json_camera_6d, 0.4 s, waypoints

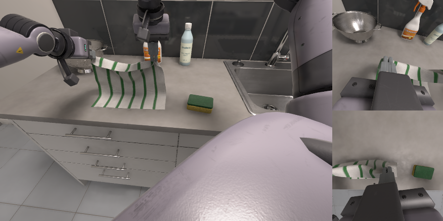R -42 -188 467, -2 47 88, 100 -3 4, 2. L -262 -195 472, 4 -23 97, 100 3 -3, 2. Camera 1268, 0 -74 -68
{"right": {"position": [-0.042, -0.188, 0.467], "rotation": [-0.049, -0.884, 0.465, 0.999, -0.034, 0.039], "gripper": 0.002}, "left": {"position": [-0.262, -0.195, 0.472], "rotation": [0.019, -0.973, -0.229, 0.999, 0.027, -0.031], "gripper": 0.002}}

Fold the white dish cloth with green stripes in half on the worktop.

{"right": {"position": [-0.040, -0.162, 0.515], "rotation": [-0.030, -0.886, 0.463, 0.999, -0.022, 0.024], "gripper": 0.004}, "left": {"position": [-0.261, -0.168, 0.518], "rotation": [0.024, -0.945, -0.326, 0.999, 0.036, -0.031], "gripper": 0.006}}
